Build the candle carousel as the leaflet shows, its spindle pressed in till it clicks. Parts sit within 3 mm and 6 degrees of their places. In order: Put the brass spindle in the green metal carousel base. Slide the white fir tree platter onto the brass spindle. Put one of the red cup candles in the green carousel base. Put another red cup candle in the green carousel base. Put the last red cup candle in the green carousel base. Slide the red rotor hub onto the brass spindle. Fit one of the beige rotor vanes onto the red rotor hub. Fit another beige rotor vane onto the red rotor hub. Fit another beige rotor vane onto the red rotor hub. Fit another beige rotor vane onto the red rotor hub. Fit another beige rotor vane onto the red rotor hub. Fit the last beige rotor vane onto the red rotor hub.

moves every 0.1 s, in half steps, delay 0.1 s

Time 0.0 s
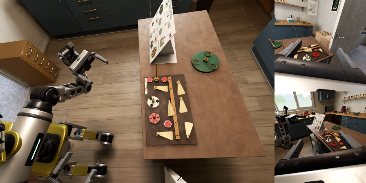C562 R438616246543507590590485458110e399672158 L441617335584507446446509416110e383683357

hold
R500496500 L500496500
R500484500e500484500 L500484500e500484500
R500468500e498468501 L500468500e499468498
R500456500e503456500 L500456500e501456502
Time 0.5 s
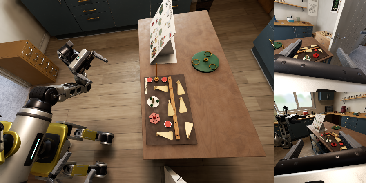C562 R438613246543507590590486458110e399670158 L441614335584507446446509416110e383682357

R500448500e510450500 L500448500e503450510
R500454500e506454501 L500454500e502454506
R500460500e500460500 L500460500e500460500
R500460500e500460500 L500460500e500462500
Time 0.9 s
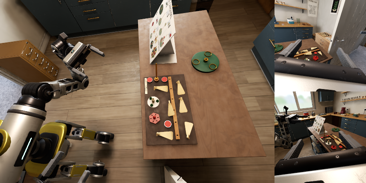C562 R438603246543507590590485458110e400660158 L441603335584507446446509416110e383671359

R500460500e500460500 L500462500e500462500
R500464500e497464500 L500464500e500464497
R500466500e494466499 L500466500e499464496
R500474500e487470500 L499474498e495472486
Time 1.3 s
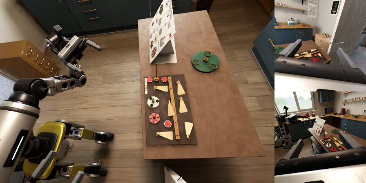C562 R438594246543507590590486458110e400651158 L441595335584507446446509416110e383663358

R500488500e490486500 L500488500e496486488
hold
hold
L500498500
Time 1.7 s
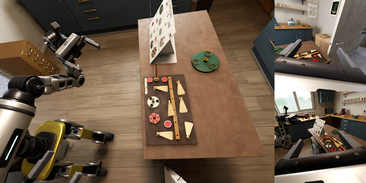C562 R438592246543507590590486458110e398647158 L441593335584507446446509416110e382659356

hold
hold
B500500505
B500500514
B500500525
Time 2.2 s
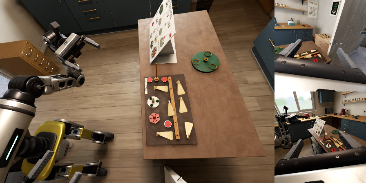C562 R438592246543507590590486459110e399647158 L441592336584507447446509416110e382659357

B500500535
L498500501 B500500544
R500500503 B500500552
B500500560
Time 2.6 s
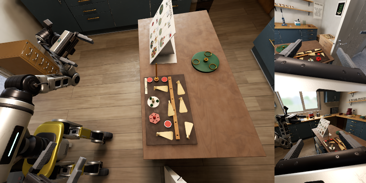C562 R439592255533507594594485468110e409647163 L432592344589507456455509411110e372659359

B500500566
B500500571
L498500501 B500500574
B500500576
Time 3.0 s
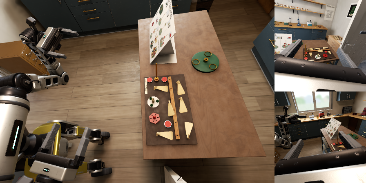C562 R438592272513507599598485488110e428647176 L413592358596507474474509404110e351659360

B500500577
B500500576
B500500574
B500500570
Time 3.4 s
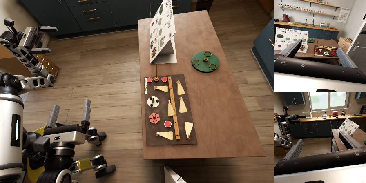C562 R432592291490507599598485511110e445647196 L388592369600507498497509400110e327659356

B500500564
B500500557
B500500550
L503498500 B500500542
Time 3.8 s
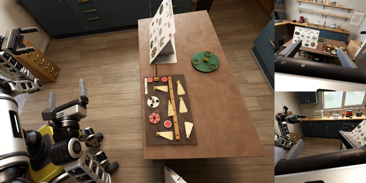C562 R424592306470507595594485531110e456647215 L365592373598507518517509402110e308659349

B500500532
R502500499 L502500499 B500500522
B500500512
R502500499 L503500500 B503500503
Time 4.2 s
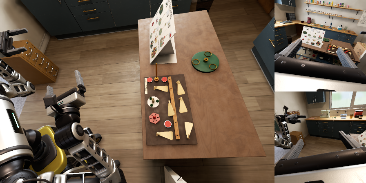C562 R419592313460507591590485541110e460647226 L353592374596507528528509404110e299659343

L503500500 B511500499
B523500500
B535500501
B545500500
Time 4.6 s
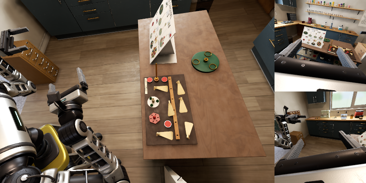C562 R422592316460507591590485541110e463647230 L356592377595507529528509405110e302659346

B553500500
B559500501
B562500501
B563500500
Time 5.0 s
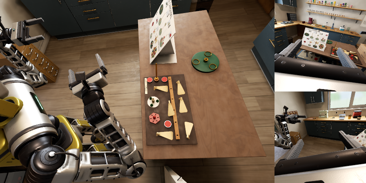C562 R439592332460507591590485541110e480647245 L373592392595507529528509405110e318659362

B561500500
B558500500
B552500500
B544500500
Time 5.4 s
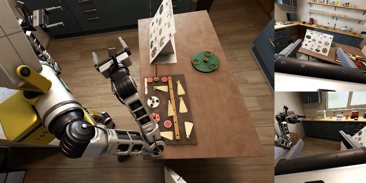C562 R459592351459507591590486541110e500647264 L393592411595507529528509405110e339659381

B534500501
B524500501
B512500500
hold
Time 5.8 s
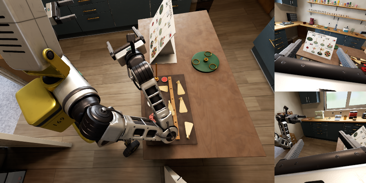C562 R471592362459507591590486541110e512647275 L405592423595507529528509405110e350659391

hold
hold
hold
hold
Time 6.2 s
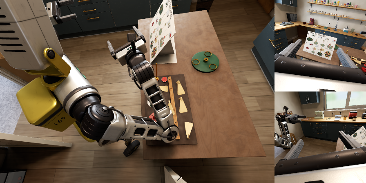C562 R471592362459507591590485541110e513647275 L405592422595507529528509405110e351659392

hold
hold
B500500497
B500500490
B500500480
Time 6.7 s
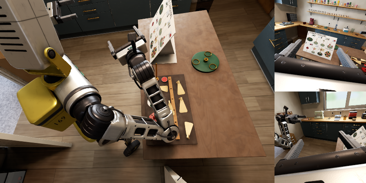C562 R472592362460507591590485541110e513647275 L406592423596507529528509404110e351659392

B500500470
R502500499 L503500500 B500500461
B500500452
B500500444
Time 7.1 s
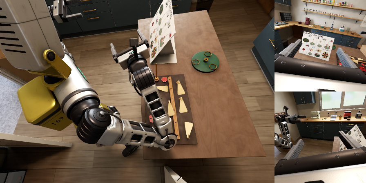C562 R476592356468507594593485533110e509647266 L416592423598507520520509402110e359659397

B500500438
B500500433
B500500428
R502500499 L502500499 B500500424
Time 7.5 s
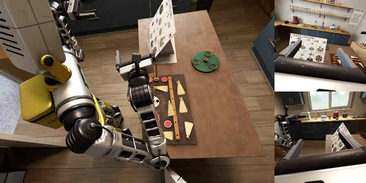C562 R484592342486507599598485515110e500647248 L438592419600507501501509400110e377659404

B500500422
B500500422
B500500423
B500500425
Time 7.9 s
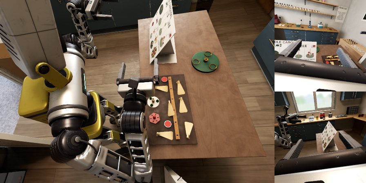C562 R491592323510507599599485491110e483647227 L464592408597507478477509403110e401659409

B500500429
B500500433
L498500501 B500500438
B500500445
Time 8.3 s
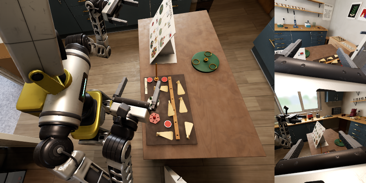C562 R492592304532507594594485469110e463647213 L485592394590507457456509411110e424659408

B500500453
R500500503 L498500501 B500500462
B500500471
B500500480
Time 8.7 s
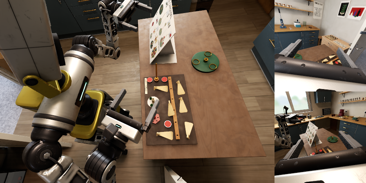C562 R491592292546507589588486455110e448647205 L497592381582507444443509418110e439659405

B500500490
L498500501
R500500503
hold
